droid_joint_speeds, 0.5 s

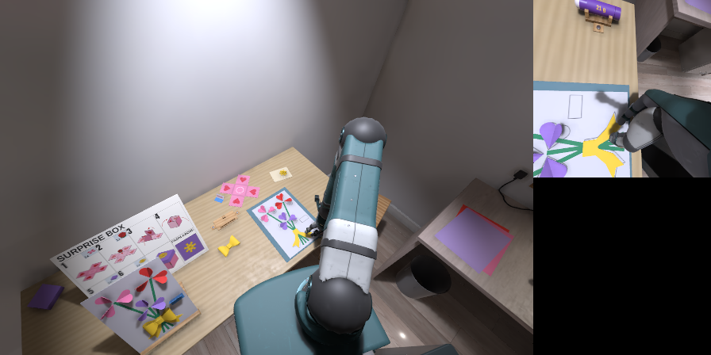R joints 32 63 120 -3 80, 375 -156 32, 23 56 -80, -30 -74 -60, 8, tips 16 33 124, 14 68 127, 6 44 74. Torso joints 818. Base. Camera 12 151 962, 61 -17 -78, -28 -96 0

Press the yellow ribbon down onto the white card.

[-0.08, 0.07, -0.03, -0.05, 0.07, 0.95, 0.000, 0.000, 0.000, 0.001, -0.009, 0.000, 0.000, 0.000, 0.000, 0.000, 0.000, 0.000, 0.000]
